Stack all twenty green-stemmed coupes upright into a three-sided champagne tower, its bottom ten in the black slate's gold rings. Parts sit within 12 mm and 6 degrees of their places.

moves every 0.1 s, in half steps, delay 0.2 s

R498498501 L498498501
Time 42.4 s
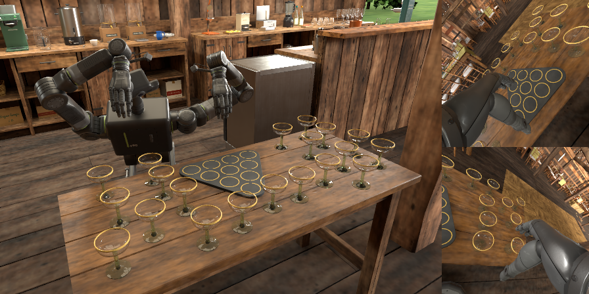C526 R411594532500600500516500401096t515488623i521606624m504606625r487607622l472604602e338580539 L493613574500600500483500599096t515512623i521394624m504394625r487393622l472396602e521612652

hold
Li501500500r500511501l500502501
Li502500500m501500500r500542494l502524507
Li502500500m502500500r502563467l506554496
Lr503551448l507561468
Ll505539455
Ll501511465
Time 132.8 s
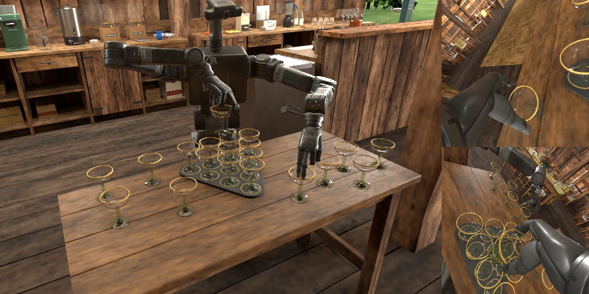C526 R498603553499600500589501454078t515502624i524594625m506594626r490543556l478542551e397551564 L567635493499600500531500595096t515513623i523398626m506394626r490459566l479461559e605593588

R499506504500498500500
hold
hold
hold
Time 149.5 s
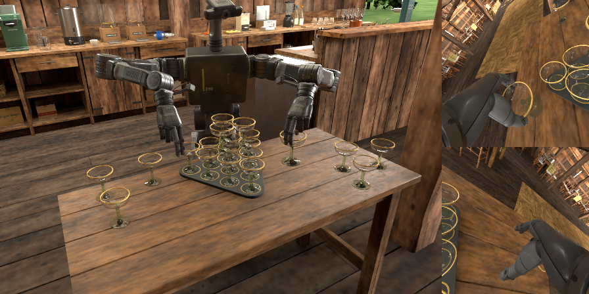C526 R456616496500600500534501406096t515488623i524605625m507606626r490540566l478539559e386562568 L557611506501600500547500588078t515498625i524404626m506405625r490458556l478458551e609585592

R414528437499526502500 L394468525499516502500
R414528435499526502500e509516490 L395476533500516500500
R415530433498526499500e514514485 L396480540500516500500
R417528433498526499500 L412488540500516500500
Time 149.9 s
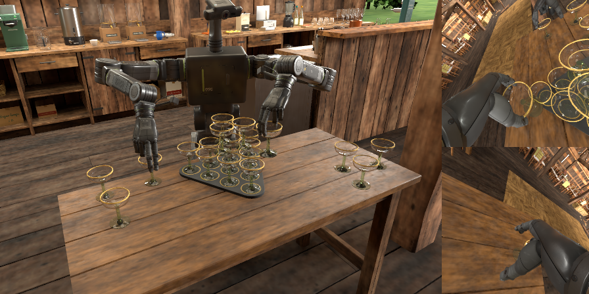C526 R439622482499600500516501401096t515488623i524605625m507606626r490540566l478539559e385566568 L536604509500600500557500582078t515498625i524404626m506405625r490458556l478458551e602581584

R418528436498526499500 L435496534500516500500
R427524442498526501500 L460506524499516502500
R441524452498524501500 L479514515499514502500
R456522465499524502500 L491516510
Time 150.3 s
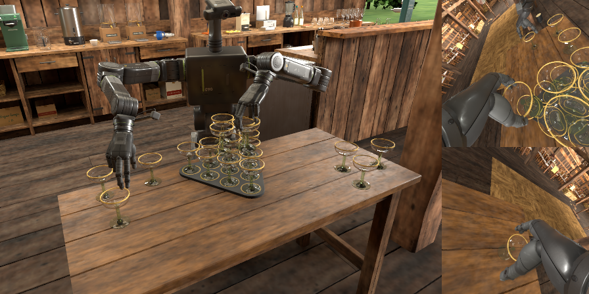C526 R422629468500600500498500400096t515488623i524605625m507606626r490540566l478539559e388570564 L520602515501600500566500575078t515498625i524404626m506405625r490458556l478458551e595580578

R471518477500520500500 L496510505500504500500
R485514487498514501500 L499506504
R491508493498508501500 L501500502
hold
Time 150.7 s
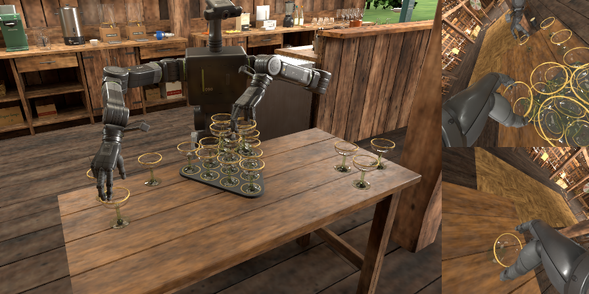C526 R413634461500600501483501401096t515488623i524605625m507606626r490540566l478539559e393573561 L517605517500600500570500571078t515498625i524404626m506405625r490458556l478458551e595582578

hold
R501498502
hold
hold
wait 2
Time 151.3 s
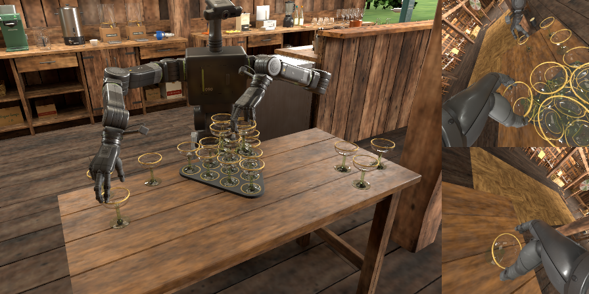C526 R412635460499600500481500402096t515488623i524605625m507606626r490540566l478539559e394574560 L517606517500600500570500571078t515498625i524404626m506405625r490458556l478458551e595582578

R505494504 L503498503
hold
L503498503
hold
hold
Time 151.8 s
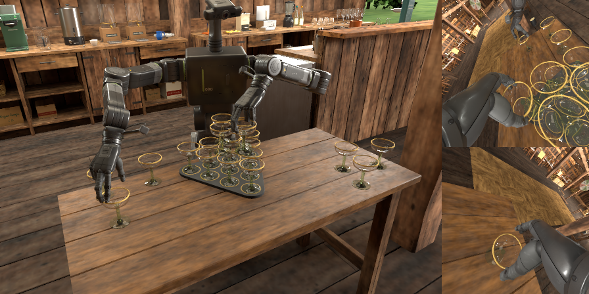C526 R413635461499600500481500402096t515488623i524605625m507606626r490540566l478539559e394574560 L518606517500600500570500571078t515498625i524404626m506405625r490458556l478458551e595582578

hold
R501512504 L503510503e503500503
R500524506 L503522503
R500532506501500498500 L503530503498500501500
R499528502 L501526504
R499522502 L501520504
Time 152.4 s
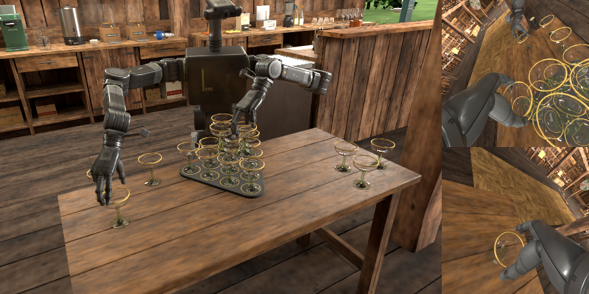C526 R413638461500600500481500402096t515488623i524605625m507606626r490540566l478539559e394575560 L518609517500600499570500571078t515498625i524404626m506405625r490458556l478458551e596583578

R501512502 L501512502
R501502502
hold
hold
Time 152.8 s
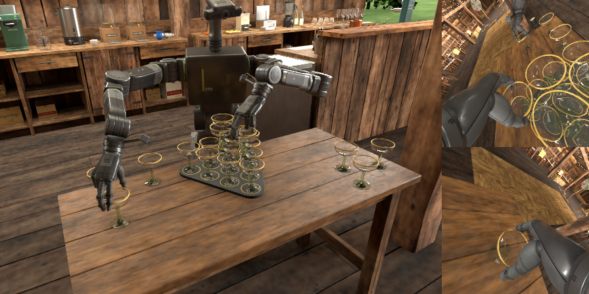C526 R413642461500600500481500402096t515488623i524605625m507606626r490540566l478539559e394578560 L518613517500600498570501571078t515498625i524404626m506405625r490458556l478458551e596585579

hold
Rt500506502i500498501m500498500 Lt502465497i498519501m500520498
Rt500513502i500492501m500493500 L501500502t501486501i499508501m500508500
Rt500515502i500488501m500488500 Lt500501500i500499500m500499500
Rt500511500i500497500m500489499 Lt500501500
Rt500499500i500504500m500495500 Lt500501500i500499500m500498500
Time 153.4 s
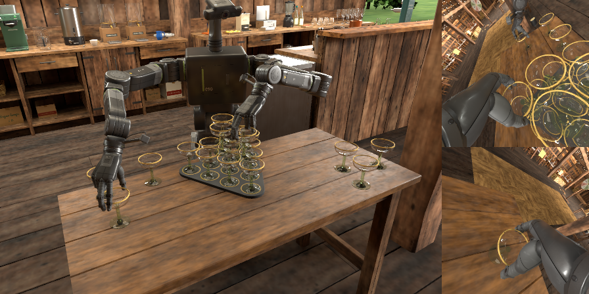C526 R413643461500600500481500402095t515493624i524602626m507604626r490540566l478539559e395578560 L518613517500600498570501571079t515498625i523404626m506404625r490458556l478458551e597585579

R501496502t500515501i499493501m500496500r500500499l500501499 Lt500501500i500499500m500498500
Rt501532500i499480502m500488500r500500497l501501497 L501498502t500504500i500498500m500496500r500500501
Rt502546495i499473501m500481499 L501492502t501511498i500496500m500492500r500501504l500501504
R501494502m500480499r500500497l501501497 L501480502i500496500l500501503
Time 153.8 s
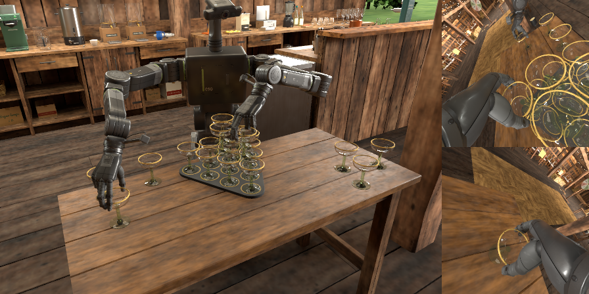C526 R413643461500600500481500402085t515498624i524600626m506596625r490540566l478539559e395578560 L518613517500600499570501571085t515501625i524401625m506402625r490458556l478458551e596585579

R501488502t503544493i498475500m500478498r500500497l500500498 L504468501i500495499r500502507l501503504
R501478502l500500498 L508458502i500498499r500501505l501502503
R501468504500498500500r500500497l500500498 L518452503t500501500r500501505l501501503
R504456507500496500500 L543458502500496500500r500500502
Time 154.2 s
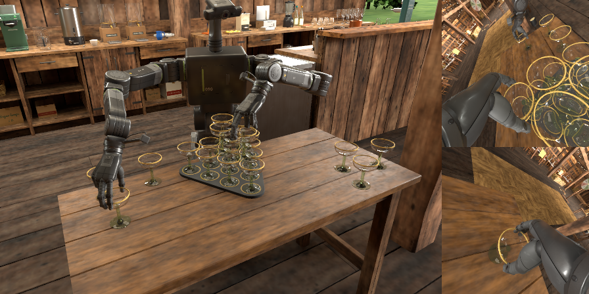C526 R413642461500600500481500402078t515503625i524596626m506596626r490540562l479540556e394578560 L518610517500600499570501571096t515511623i524395625m506394625r490459561l478460555e596584579

R513446514499496502500r500501497l500501498 L573472497500494500500l500500502
R530446533499496502500t503542494i498477501l500501498 L596488497500490500500r500500501
R544450552500494500500t503540495m500479498l500501498 L609502497500488500500e551502547
R556456569t503539495i498478501m500480498r499501498 L613516498502486501500e550506551
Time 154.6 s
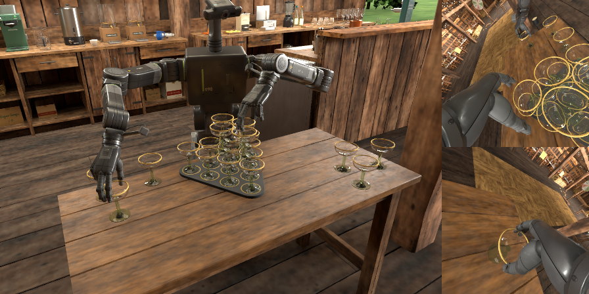C526 R413635462500600500483500401078t515503624i524596625m506596626r490540559l479540553e393574561 L526603517500600499569501573096t515513623i524394624m506394625r490460565l479461558e600581582

R565458580500494500500 L613526498502486501500e546512552
R570458586500494500500r499501499l500501499 L611532497502486501500e541516553
R570460586502494501500t503538495r500502499 L613536496501486498500e538514552
R570460584502496501500m500481498 L613536496501486498500
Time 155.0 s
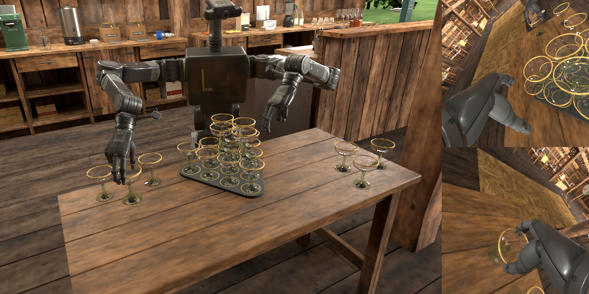C526 R423626474500600499486499401079t515503624i524596625m506596626r490541556l478541551e386568566 L547605516500600499562501578096t515512623i524394624m506394625r490460566l478461559e610583592

R568460583502496501500t503538496 L611536495500486500500
R570460586502494499500 L613536496500486500500
R568460585502494499500t503536497i498480501m500482499e499470510 L613534498500486500500
R566460583e510468503 L611534497500486500500
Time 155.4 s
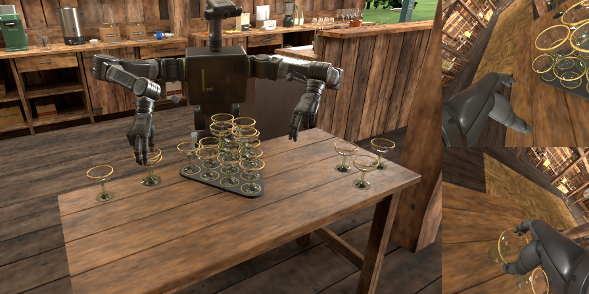C526 R437619491499600499489499401079t515502624i524596625m506596625r490543556l478542551e382562571 L570613516500600500554500584096t515512623i524394624m506394625r490460566l478461559e616586603

R568460583500496500500t502535497m500483499e515466500 L611534497498486499500
R570462584502494501500t502536496 L613536496499486498500
R568462583502494501500t502537496i498479501m500482498 L613534496501486498500
R566466583502494501500 L609532495500486500500
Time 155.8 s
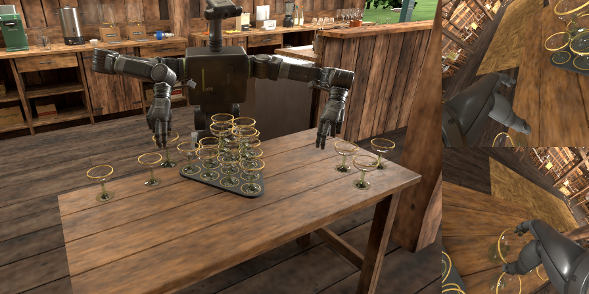C526 R450611508500600499493499400079t516502624i524596625m506596625r490543556l478542551e383556572 L593620515499600500546500589096t515512623i524394624m506394625r490460566l478461559e620588610

R566470583501494498500 L609534497500484500500
R566474585501494498500t501536497i498480501m500483499 L596532497498484499500e500502500
R566478583502494501500 L584528498499486498500
R557488572502494501500 L560522500499488498500
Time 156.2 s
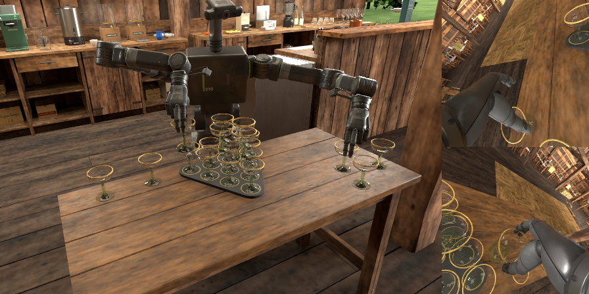C526 R465604526500600499497499400079t516502624i524596625m506595625r490543556l478542551e389549570 L618629514499600500535500594096t515512623i524394624m506394625r490460566l478461559e621590612

R543496555 L539522500501490498500
R523506536501496498500 L521516500501492498500
R513512522t502537496i498479501m500482498e514496494 L511510499
R506516510500496500500e509496496
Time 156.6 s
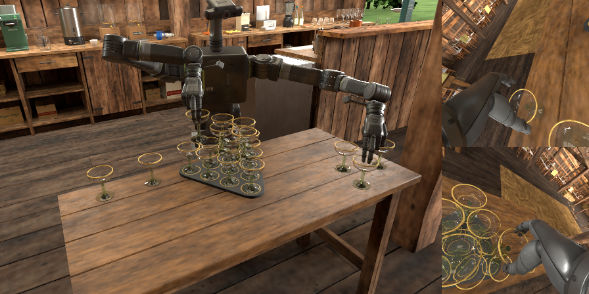C526 R475602538500600500500500400079t515502624i523596625m506595625r490543556l478542551e396545568 L629634514500600500528500596096t515512623i524394624m506394625r490460566l478461559e620590611

R502512507e507500496
hold
hold
hold
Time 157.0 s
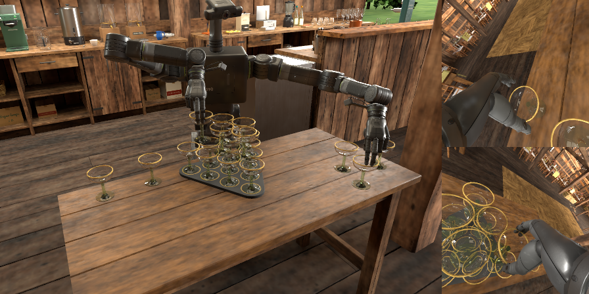C526 R477605541500600500502500400079t515502624i523596625m506595625r490543556l478542551e398544567 L631635514500600500527500596096t515512623i524394624m506394625r490460566l478461559e620591611

Rt501536497i499480501m501483499
hold
R496500501 L495496503
R494500500
L496496501
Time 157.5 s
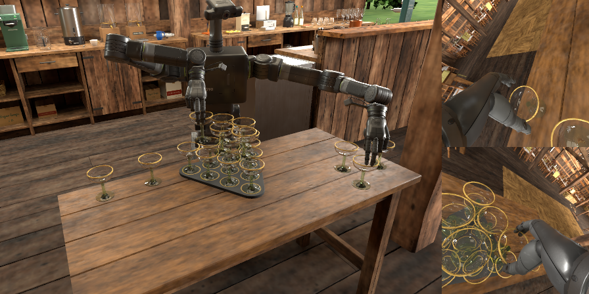C526 R477606541500600500503500400079t515502624i524596625m506595625r490543556l478542551e398545567 L631635514500600500527500596096t515512623i524394624m506394625r490460566l478461559e620591611

Rt502537496i498479501m500482498
hold
hold
hold
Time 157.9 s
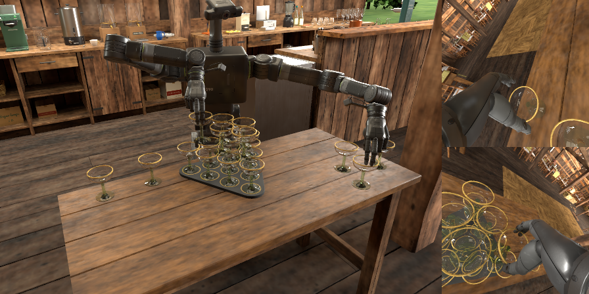C526 R477606541500600500503500400079t515502624i524596625m506595625r490543556l478542551e397545567 L631635514500600500527500596096t515512623i524394624m506394625r490460566l478461559e620591611

R497510503 L497510503
R497522503501500502500 L496522505
R499530504 L498528506499500502500
R499526504499500504500t503536497i498480501m500483499 L499524502
R497520503 L499520502
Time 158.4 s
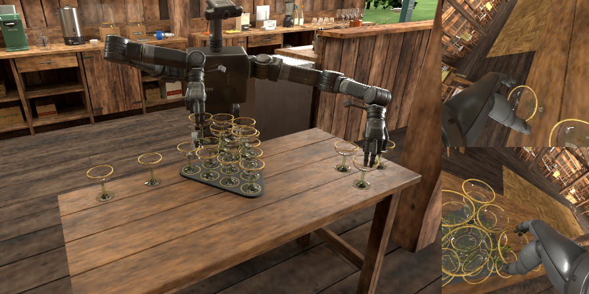C526 R477608541499600500502500400079t515502624i524596625m506595625r490543556l478542551e398546566 L630638514500600500527500596096t515512623i524394624m506394625r490460566l478461559e620592611

R497512503 L498512501
R498504501
hold
L498498501
